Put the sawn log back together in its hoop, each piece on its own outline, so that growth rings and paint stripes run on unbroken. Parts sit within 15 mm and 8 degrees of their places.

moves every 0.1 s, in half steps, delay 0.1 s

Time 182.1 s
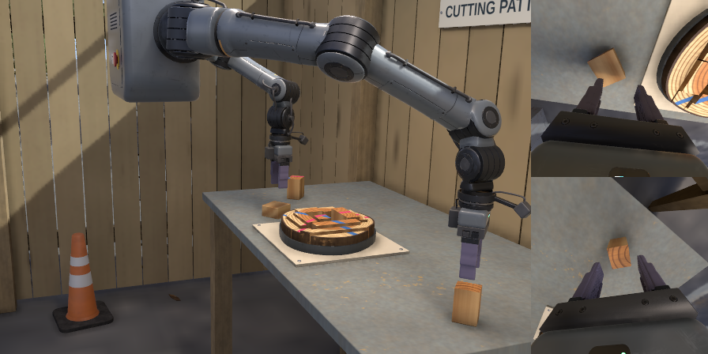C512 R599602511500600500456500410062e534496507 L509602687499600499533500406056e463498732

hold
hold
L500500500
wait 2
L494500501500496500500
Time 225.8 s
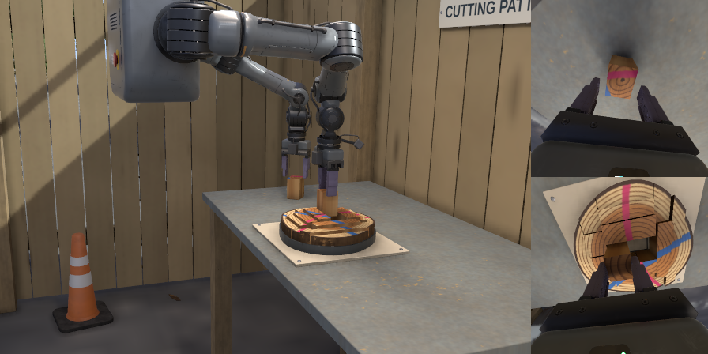C512 R542599642501600499534499406041e539496577 L526609751500600499594500465067e465503730

R499544502 L502504501
R498540503
R498530503
R499520502
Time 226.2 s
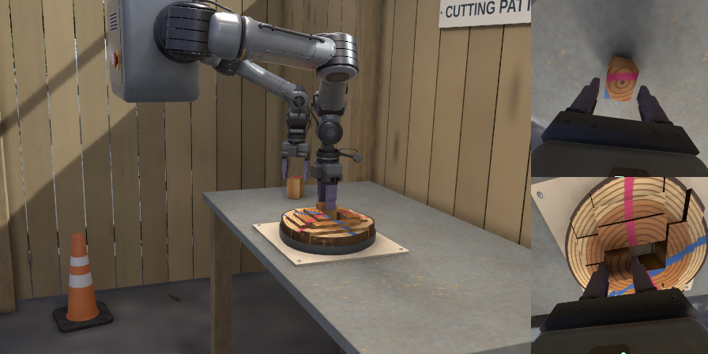C512 R542608643501600500534499406041e537502579 L526610751500600500594500465067e465503730

R499510502
R502504501
hold
R500500500
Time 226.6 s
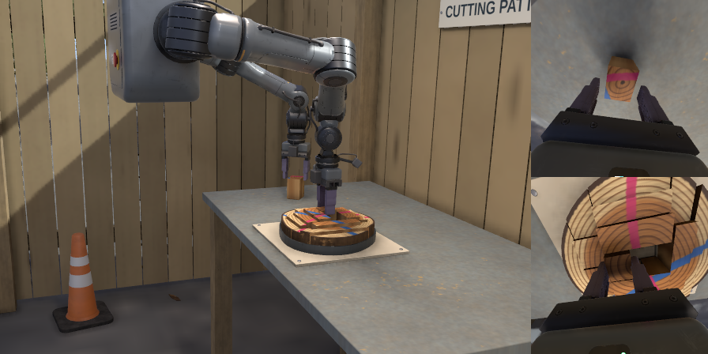C512 R542610643501600500533499406041e537503580 L526610751500600500594500465067e465503730

hold
hold
R500500500500500500515 L500500500502500501472
hold
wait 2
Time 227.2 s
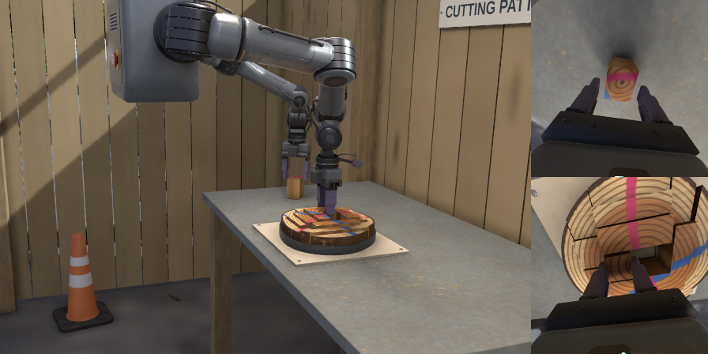C512 R542610643501600500533499406041e537503580 L526610751499600500594501465067e465503729

hold
hold
hold
hold
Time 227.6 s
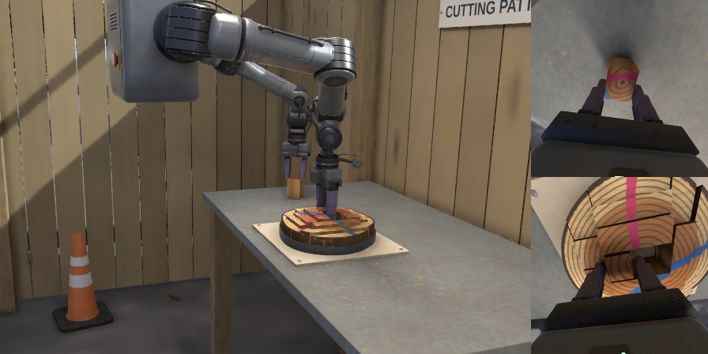C512 R542610643501600500533499406056e537503580 L526610751499600500594501465047e465503729

R500494500 L498494499500500500492
R500482500 L499484497
R499462497 L504460491498498499500
R497444493 L507428476498496499500
R491446474 L508408450500492500500
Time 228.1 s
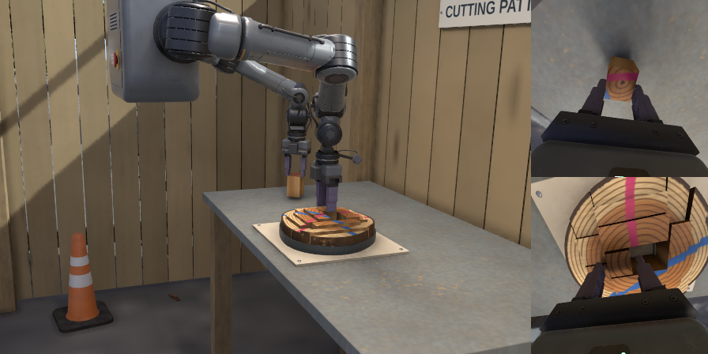C512 R542604642501600500533499406056e539498577 L526604750500600500594500466047e462498733

R481468450e519472450 L515404418500486500500
R474488421e521482430 L518426391500482500500
R465498399e520490410 L521456377499482502500e523474487
R458500384 L523480370499480502500e540476474
